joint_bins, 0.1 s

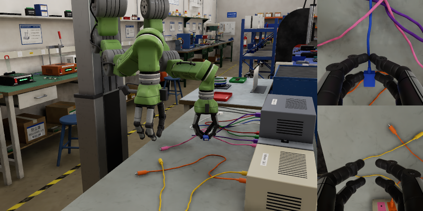R joints 41 -31 84 58 56 -143 -75, 360 -439 190, 0 0 -100, 0 100 0, 18, tips 18 -17 147, 18 17 147, -18 17 147, -18 -17 147. L joints -38 -10 59 45 38 -115 -83, 421 -66 70, 0 0 -100, 93 36 0, 0, tips 18 5 147, 18 -10 147, -18 -16 146, -18 15 146. Torso joints 801. Base. Camera 723 -1170 487, -40 88 -25, 91 41 -2

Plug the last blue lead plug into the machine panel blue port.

128 128 128 128 128 128 128 36 128 128 128 128 128 128 128 128 128 128 128 128 128 125 137 129 133 118 133 0 128 128 128 128 128 128 128 128 128 128 128 128 128 128 128 128
